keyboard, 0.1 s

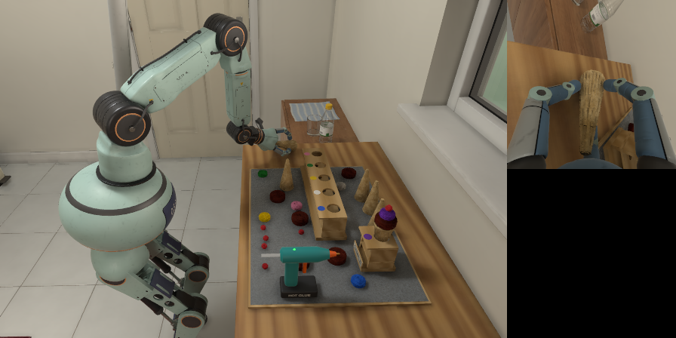R 113 692 1207, 71 51 48, 69 -43 -58, 39, tips 0 -27 147, 25 15 147, -23 14 146. Base. Camera 1487, -2 56 83, 100 3 0

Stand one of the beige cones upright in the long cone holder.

> a1 f2 s1 z2
